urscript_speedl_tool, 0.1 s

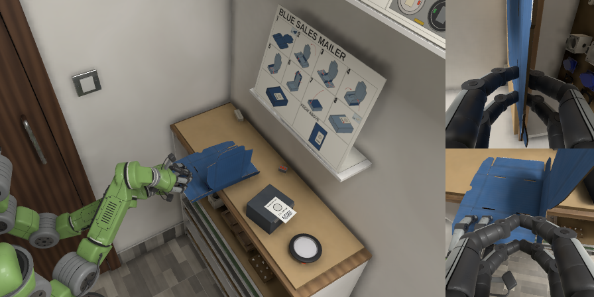R -131 1072 873, 57 66 48, 65 0 -76, 0, tips 19 -5 145, 18 4 146, -18 4 145, -18 -6 145. L -140 1170 985, 78 17 60, -14 99 -10, 0, tips 18 5 145, 18 -6 146, -18 -6 146, -18 5 145. Base. Camera 2050, 0 73 69, 100 0 0

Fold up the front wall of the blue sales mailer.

speedl(in_tool([0.066, 0.030, 0.060, -0.05, -0.19, 0.10]), a=5) # right
rq_move(255) # right
set_thumb([0.000, -0.056, 0.021]) # right
set_index([0.000, 0.079, 0.040]) # right
set_middle([0.000, 0.078, 0.038]) # right
set_ring([0.000, -0.077, 0.031]) # right
speedl(in_tool([0.085, -0.002, -0.015, 0.00, -0.11, -0.02]), a=5) # left
rq_move(255) # left
set_thumb([0.000, 0.000, 0.000]) # left
set_index([0.000, 0.000, 0.000]) # left
set_middle([0.000, 0.000, 0.000]) # left
set_ring([0.000, 0.000, 0.000]) # left
set_base([0.000, 0.000, 0.00])
